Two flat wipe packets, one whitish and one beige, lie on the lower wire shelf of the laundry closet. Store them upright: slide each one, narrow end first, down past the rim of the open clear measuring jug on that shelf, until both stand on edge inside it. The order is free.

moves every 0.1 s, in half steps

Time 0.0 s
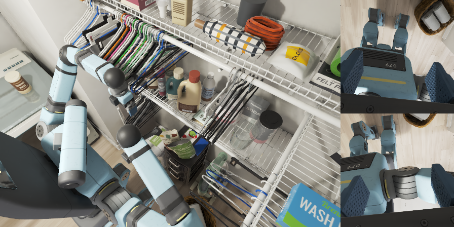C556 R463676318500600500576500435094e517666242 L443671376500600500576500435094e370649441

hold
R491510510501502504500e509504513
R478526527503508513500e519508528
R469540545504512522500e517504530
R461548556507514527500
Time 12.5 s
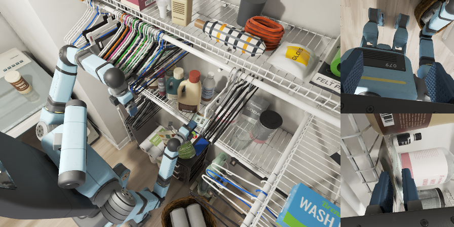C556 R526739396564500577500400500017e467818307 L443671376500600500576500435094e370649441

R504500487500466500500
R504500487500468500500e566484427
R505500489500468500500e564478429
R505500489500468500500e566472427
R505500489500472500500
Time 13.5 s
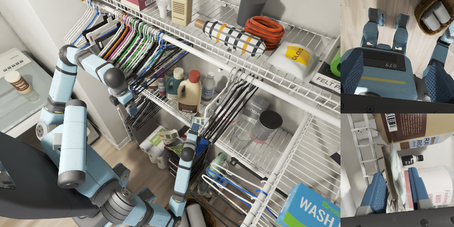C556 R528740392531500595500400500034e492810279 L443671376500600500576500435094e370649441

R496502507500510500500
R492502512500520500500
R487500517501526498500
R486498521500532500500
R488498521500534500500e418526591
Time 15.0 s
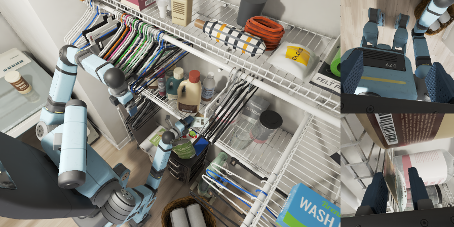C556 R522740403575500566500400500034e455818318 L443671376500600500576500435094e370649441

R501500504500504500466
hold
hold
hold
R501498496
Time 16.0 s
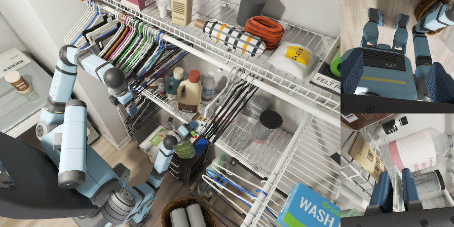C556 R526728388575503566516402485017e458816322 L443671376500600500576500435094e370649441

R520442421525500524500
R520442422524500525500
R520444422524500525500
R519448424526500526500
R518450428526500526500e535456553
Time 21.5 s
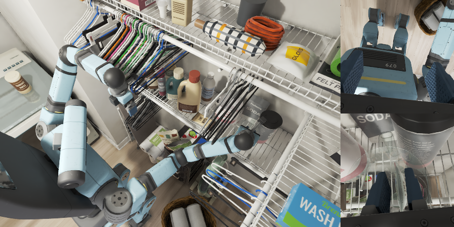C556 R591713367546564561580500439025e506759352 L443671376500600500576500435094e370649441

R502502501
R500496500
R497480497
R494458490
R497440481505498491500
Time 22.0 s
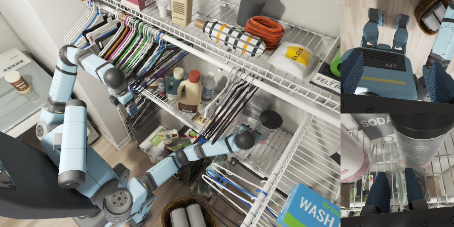C556 R591707366547563561580500440025e507756352 L443671376500600500576500435094e370649441

R499428473511496482500
R498424464517496476500
R494426455520496472500
R482428445521498471500e506484502
R469430441519498468500e500486506
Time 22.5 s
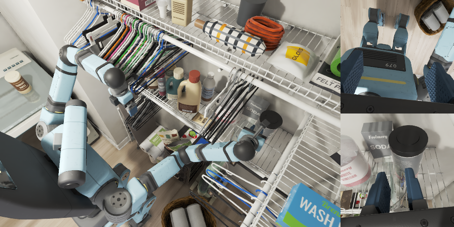C556 R588687354558539572580489441025e511750352 L443671376500600500576500435094e370649441

R455434438517500468500
R448440435517502469500
R440450433515502469500
R434460433513502470500e497502503
R427470436509504469500e495506503
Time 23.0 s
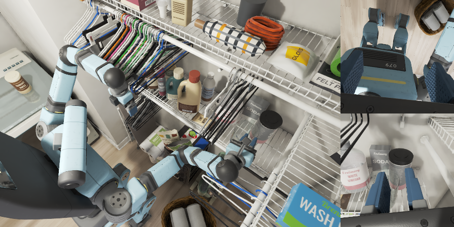C556 R572672336566510574574475437025e511749352 L443671376500600500576500435094e370649441

R421480442507506469500e494516500
R422496451503506466500e488530499
R428510461500504465500e484542498
R439528481493504465500e477558492
R448542500486504467500e467574491
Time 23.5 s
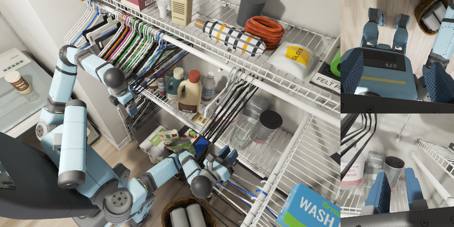C556 R552675325570488571558452434025e507758351 L443671376500600500576500435094e370649441

R458550517481504470500e460582489
R467554530477502471540e455586483
R474556540474500474540e452586478
R481558547472500475540e449582473
R483558551469500477540e450578469
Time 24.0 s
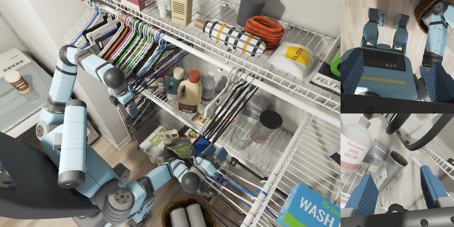C556 R544690335567487573541424449067e495781346 L443671376500600500576500435094e370649441

R487556554468500481529e455570467
R490556557468500483500e458562463
R491556560468500483500e461558462
R491554560467500484500e465550461
R492554558466500486500e472542461
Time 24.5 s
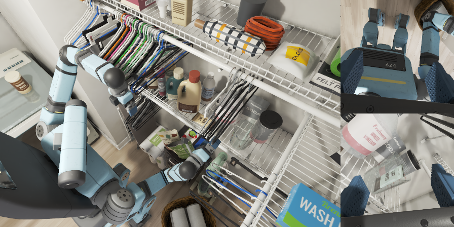C556 R541705352567499574526407476094e483798336 L443671376500600500576500435094e370649441

R494554559466498486500e477536462
R494554559466498488500e483530464
R494554559463500490500e489524466
R494554559463500490500e494520469
R494552557465500492500e499516473
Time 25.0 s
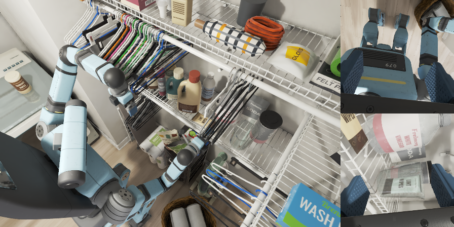C556 R540720368567517572516402509094e479806326 L443671376500600500576500435094e370649441

R495552555465500492500e503510476
R496552553462500494500e503506480
R495552548464500494500e507504483
R494544542470500496500
R495532532478500498500
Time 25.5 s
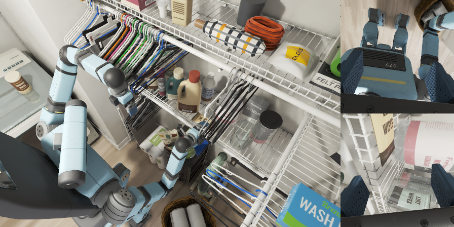C556 R538733381569535563511409539094e480808321 L443671376500600500576500435094e370649441

R498516516488500499500
hold
hold
hold
R498514516500498508500
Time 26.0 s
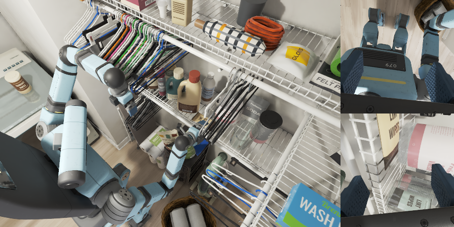C556 R538734382569538562511410542094e481808321 L443671376500600500576500435094e370649441

R493532533501496517500
R491544545502494523500
R490548551501492525500e467502528
R489550553501492525500e465500530
R488548549502492523500e468500524
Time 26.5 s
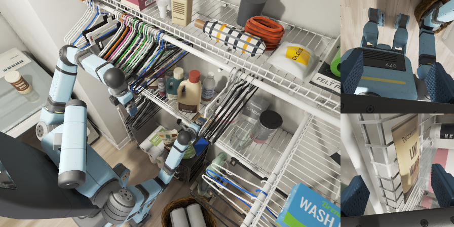C556 R536747396555551567528414542094e473809327 L443671376500600500576500435094e370649441

R493538531500494515500
R498526514500498506500
R499516504
R498510499
R496506493
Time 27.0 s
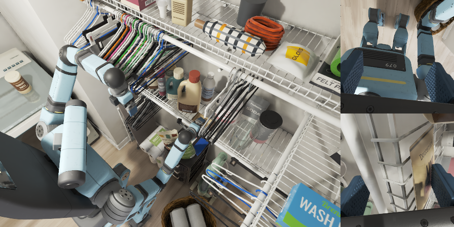C556 R535752398551553568532415542094e470810327 L443671376500600500576500435094e370649441

R489504487
R485504481
R485502481
R486502482
R487502486
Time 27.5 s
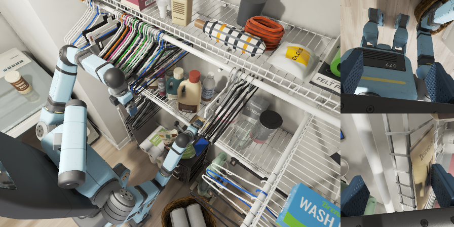C556 R531752394551552568531415542094e468812325 L443671376500600500576500435094e370649441

R490496493504504495500e482506499
R492488500511510489500e473510499
R491482504515512483500e471512492
R488480505518514482466
R490480507520516481500
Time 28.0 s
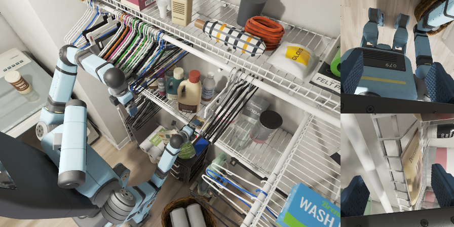C556 R528749394564537567524407528086e461815323 L443671376500600500576500435094e370649441

R492484508520516481500
R495488511518516480500
R496492513519516478500
R496492513521516479500
R494492513520516481500e472508488
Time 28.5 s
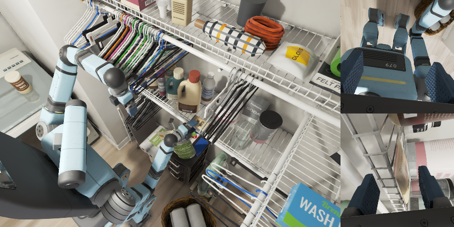C556 R527745397579511561508401508060e451818321 L443671376500600500576500435094e370649441

R495492511515512483500e495508482
R496494507512508487500e495506488
R499498504507506491500e493502496
R499500502
R500500500500500500500
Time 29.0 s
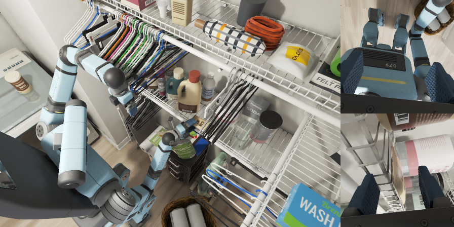C556 R526744399583500556499400500060e449819318 L443671376500600500576500435094e370649441

R500500500499500502460
R500500500500500500460
R500500500500500500460
R500502500500500500460
R500500500
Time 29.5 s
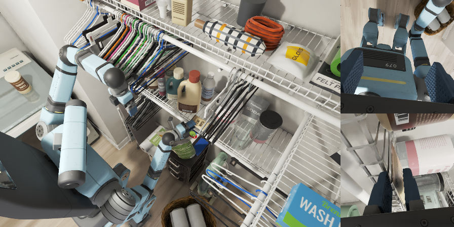C556 R526745399583500556500400500019e449819318 L443671376500600500576500435094e370649441

hold
hold
hold
R501500498500498500500
R499498496500490500500
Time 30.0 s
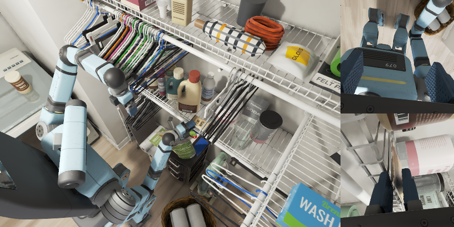C556 R526744399582500558500400500017e449819318 L443671376500600500576500435094e370649441

R500496492500480500500
R501498490500474500500
R501498488500470500500
R501500488500466500500
R501500488500466500500
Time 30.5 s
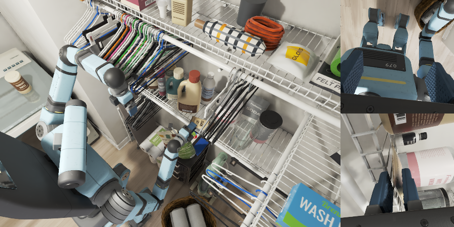C556 R526744396563500577500400500017e465820303 L443671376500600500576500435094e370649441

R501500488500466500500
R503498488500468500500e571482424
R503500488500472500500e558480435
R502504492500478500517e546482447
R501502496501488498500e528490468
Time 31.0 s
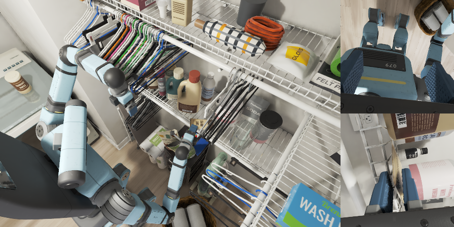C556 R527744393542500591500400500026e483815285 L443671376500600500576500435094e370649441

hold
hold
R499500502500502500500
R496500507500510500500
R490500512500520500500
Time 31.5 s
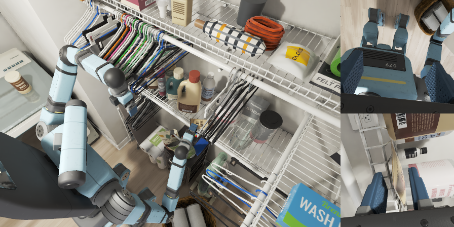C556 R526744394546500589500400500034e482816286 L443671376500600500576500435094e370649441

R484500518500528500500
R483500522500532500500
R487500525500534500500
R489500526500532500500
R491500524500528500500
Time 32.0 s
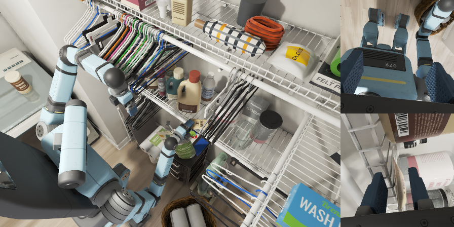C556 R522744400570500572500400500034e460820308 L443671376500600500576500435094e370649441

R493500519500522500500e436496557
R495500509500512500500
R499500502
hold
hold
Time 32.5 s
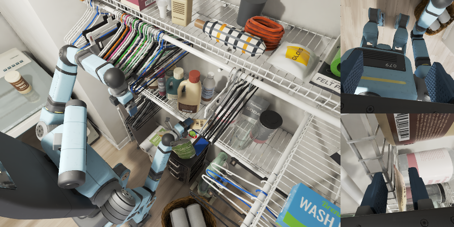C556 R522744402575500566500400500034e452819315 L443671376500600500576500435094e370649441

R500500500500500500466
hold
hold
hold
R501498496501500502500
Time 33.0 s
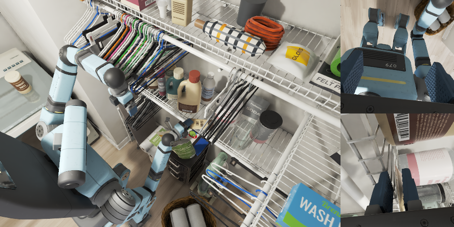C556 R522744402575500566500400500017e452819315 L443671376500600500576500435094e370649441

R504482478510500507500
R508464457520498512500
R510452441525498515500
R513444431529498516500
R514444429530496519500
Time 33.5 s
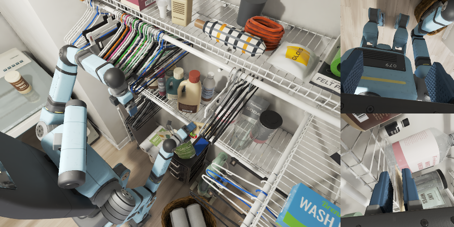C556 R524733388574496567513403479017e453819316 L443671376500600500576500435094e370649441

R515446432529496521500e509492519
R515448433529496521500e509488527
R515450433529496521500
R517452434529498521500
R518454436528498520500
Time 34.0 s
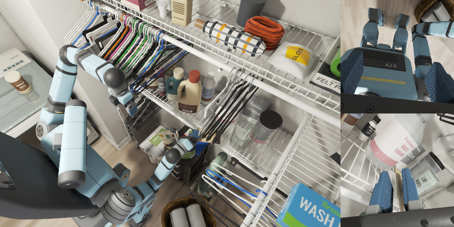C556 R529719369573492568533417455017e458816322 L443671376500600500576500435094e370649441

R517454438527496522500
R517454438529496523500e531470546
R519456441529498523500e532466550
R518456443527498522500e538462548
R519456441527498522500e545456546
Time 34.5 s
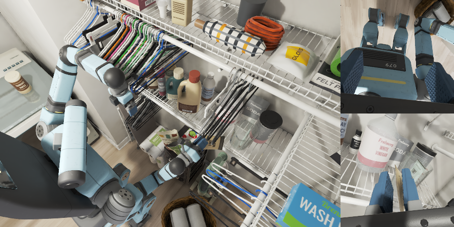C556 R533707353572489568551441437017e467807334 L443671376500600500576500435094e370649441

R520458443527498522500e548450543
R521456446526498524500e553444546
R523456448526498524500e556436545
R524456451526498524500e559432542
R524454451526498524500e560428538
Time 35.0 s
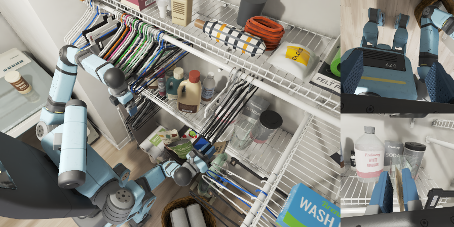C556 R540695338573489567563472427017e482791346 L443671376500600500576500435094e370649441

R528452454526498524500e559422533
R530452459526498524500e554418530
R535450464525496524500
R541446472525494524500
R552444486525490522500
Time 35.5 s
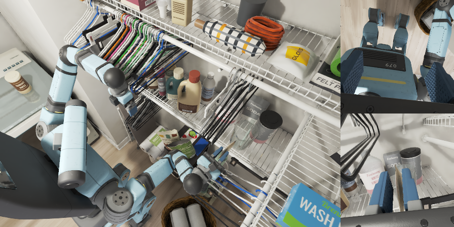C556 R550681328572489568569506428017e498768354 L443671376500600500576500435094e370649441

R561442498525486522500
R568444517520484518500e528418518
R573450535515482515500e518430516
R572464554507480512500e514448508
R571480566497480510500e515464500
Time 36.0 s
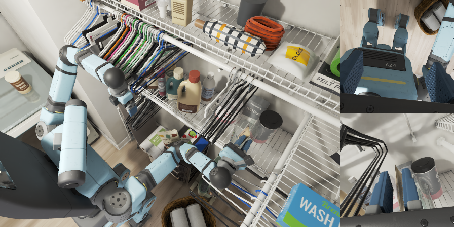C556 R569668337561490579578526443017e505748358 L443671376500600500576500435094e370649441

R562502574485482510500e514482494
R550520574476484512500e513496489
R533532559476488510500e510506488
R519530543479492507500e504510493
R508520523487498503500
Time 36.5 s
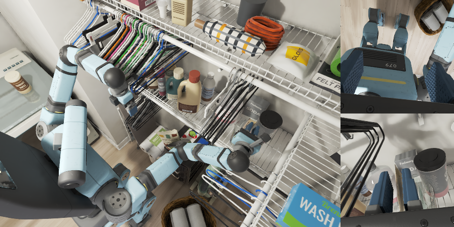C556 R579674352551510585582523448017e509746355 L443671376500600500576500435094e370649441

hold
R500500500500500500500
hold
R501502502
R509510513495500503500
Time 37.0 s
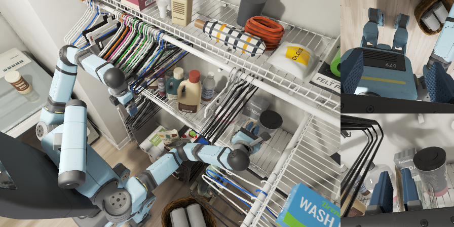C556 R580674353552511585582523447017e508747355 L443671376500600500576500435094e370649441

R518522526490498507500
R517542536480498511500
R509560540470498510500
R508568540464498509500
R506568537462496508500
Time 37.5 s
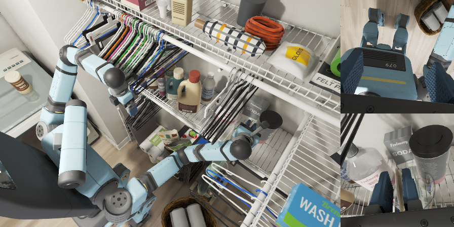C556 R583689363548537580581516444017e509753352 L443671376500600500576500435094e370649441

R506570537464494509500e502526484
R507568535467494507500e499524487
R506566531469494506500e500526485
R502562523472496503500e498530485
R497556518480498498500
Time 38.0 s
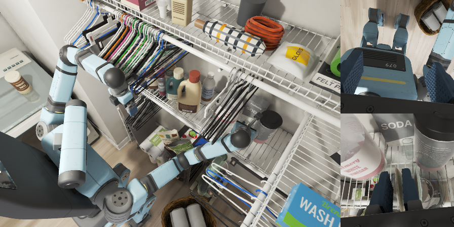C556 R584707371542561567583503445017e509761348 L443671376500600500576500435094e370649441

R496548513486500498500
R498534508492500500500
R499520502496500501500
R500508500
hold
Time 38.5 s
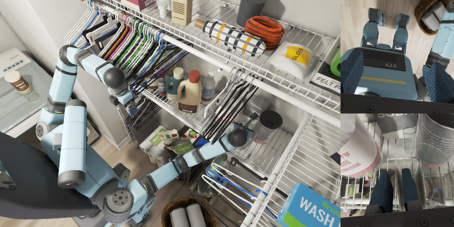C556 R584713373543564564583500444017e508766346 L443671376500600500576500435094e370649441

hold
hold
R502502501499500502510
R500502500500500500508
R500502500500500500500
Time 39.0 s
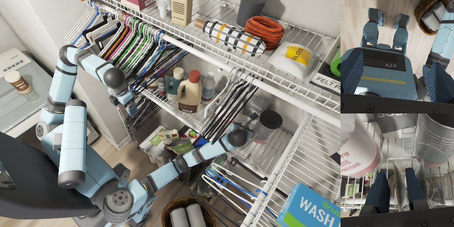C556 R584713373543564564583500444025e508766346 L443671376500600500576500435094e370649441

hold
R500498500
R497482497
R498462493500500500520
R514444494504502501500
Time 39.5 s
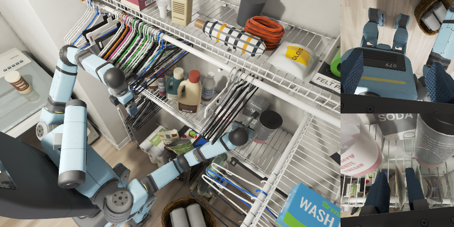C556 R584708372542564564583500444038e509763346 L443671376500600500576500435094e370649441

R535436500510502501500
R555436505514504502500
R570438509514504502500
R576436511516504502500
R575436513518504503500
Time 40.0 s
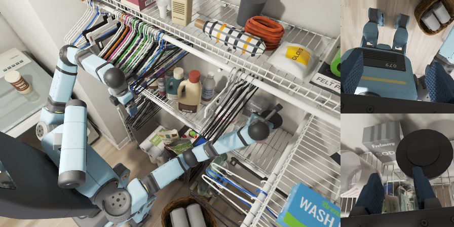C556 R601690374543557570581510442045e518744346 L443671376500600500576500435094e370649441

R574436510518506503500
R574436510516506502500e522414488
R576436511516506500500
R571438512516506500500
R562448507514504502500
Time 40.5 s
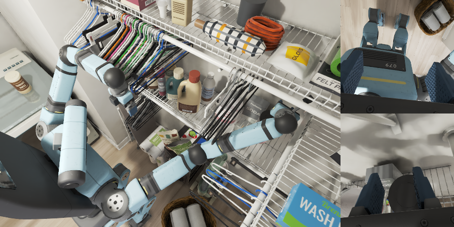C556 R621673377545547576578521441045e525720340 L443671376500600500576500435094e370649441

R548460505512504501500
R526476503
hold
hold
hold
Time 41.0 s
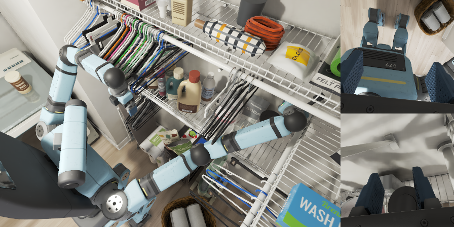C556 R626669378546545577577523441045e527711336 L443671376500600500576500435094e370649441

R477502485507500498515
R450502469511500497500
R432504460516500496500
R423502457518500497500
R419504454518500497500e466562540
